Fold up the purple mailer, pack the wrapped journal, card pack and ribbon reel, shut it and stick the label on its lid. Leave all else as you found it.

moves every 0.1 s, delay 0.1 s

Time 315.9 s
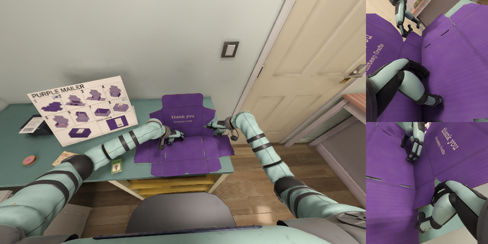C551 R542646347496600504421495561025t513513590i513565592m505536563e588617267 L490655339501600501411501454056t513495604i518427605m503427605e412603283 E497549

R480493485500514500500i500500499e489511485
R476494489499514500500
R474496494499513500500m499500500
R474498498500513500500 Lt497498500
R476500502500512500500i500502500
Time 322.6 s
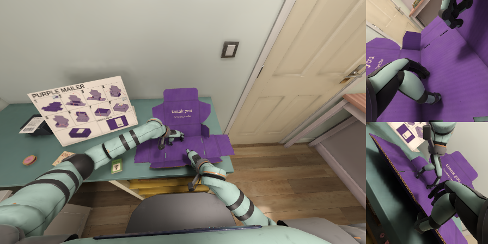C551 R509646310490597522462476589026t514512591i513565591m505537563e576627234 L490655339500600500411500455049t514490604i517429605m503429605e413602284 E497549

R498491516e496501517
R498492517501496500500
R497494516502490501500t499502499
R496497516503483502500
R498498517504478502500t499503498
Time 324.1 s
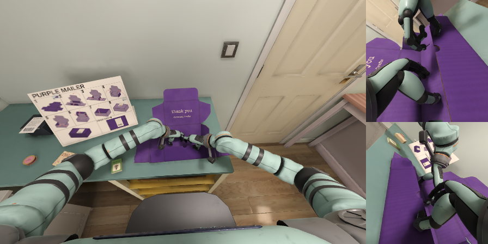C551 R509646329473595516418469548023t515515589i513565591m505537563e602605273 L490655339500600500411500455049t513490604i517429605m503428605e413602284 E497549

R516490480499507498500
R522494474498508497500t498498501
R528501474497509496500t500498501
R533508478497509496500
R527509485497507497500t502499500
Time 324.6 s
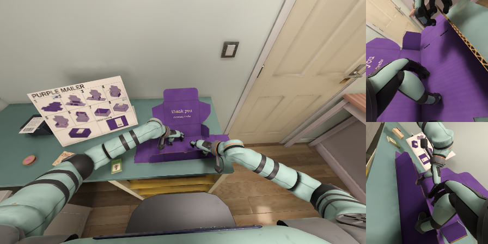C551 R521644317480597516424475560026t512513590i513565591m505537563e610606256 L490655339500600500411500455049t514491604i517429605m503429605e413602284 E497549

R512504493t501500500
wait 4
Rt500501500
hold
R499500500
hold
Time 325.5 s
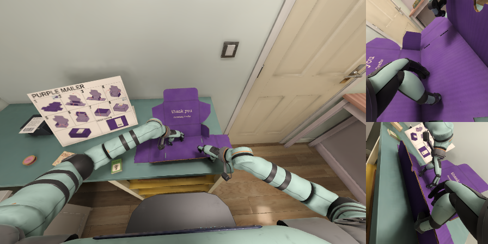C551 R526646314483597515426477564025t513513590i513565591m505537563e612605253 L490655339500600500411500455049t514491604i517429605m503429605e413602284 E497549

hold
hold
Re497505496
Re490513487
Re484519481
Re482518480
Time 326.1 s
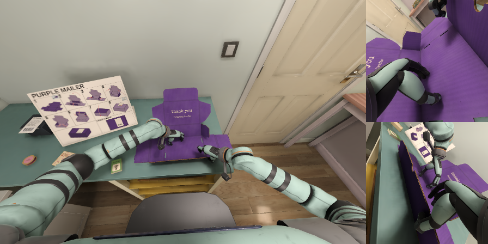C551 R526646314483597514426477564025t513513590i513565591m505537563e608610248 L490655339500600500411500455049t514491604i517429605m503429605e413602284 E497549

hold
hold
hold
R521501507499503499500
R539502513499505498500e521483495
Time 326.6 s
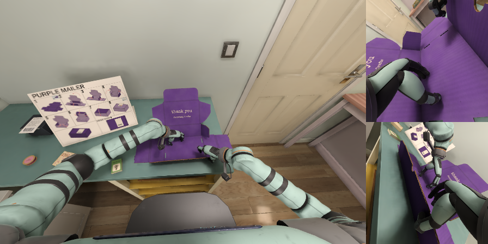C551 R527646314483597514427478564025t513513590i513565591m505537563e608611245 L490655339500600500411500455049t514491604i517429605m503429605e413602284 E497549

R527499517500500499500
R504494518500494500500
R491492518500491500500t499500500
R485492517500491499500
R481493513500491499500
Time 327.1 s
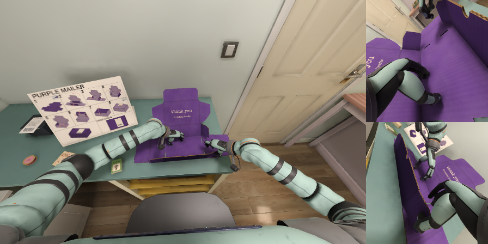C551 R534645323483598513422479559026t514513591i513565591m505537563e611604256 L490655339500600500411500455049t513491604i517429605m503429605e413602284 E497549

R479495508499491500500
R478496504499491500500
R478497501500491500500
R480499498500492500500t500501499
R482500495500493500500
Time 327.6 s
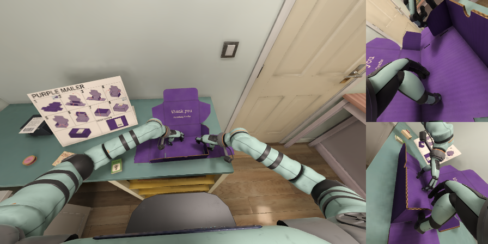C551 R523643326482598510413479545026t513513591i513565591m505537563e607604266 L490655339500600500411500455049t514491604i517429605m503429605e413602284 E497549

R485500493500494500500
R489500496500496500500t501501500
R495497515500503500500
R505494533500511500500t502501500e491503509
R524493533500516500500
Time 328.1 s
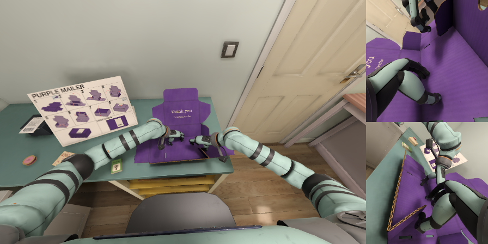C551 R518643329482598509412479543025t513514590i513565591m505537563e603605271 L490655339500600500411500455049t514491604i517429605m503429605e413602284 E497549

R542493523500516500500t501500500
R547497511499508499500t500499500
R545501503499499498500t499499500
R543502501499495497500e522479491
R542502501499494498500e518482491
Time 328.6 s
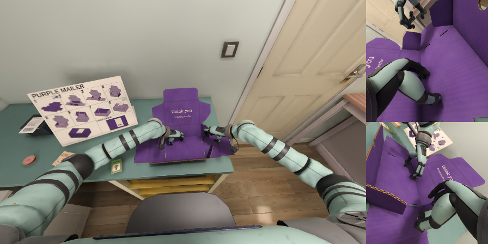C551 R541641337485598510418482555025t514513590i513565591m505537563e614596265 L490655339500600500411500455049t514491604i517429605m503429605e413602284 E497549

R542504501501494502500e515488486
R542507501503493508500e509499481
R539510502507492515500e497515478
R533514503510492519500
R518522502508496513500
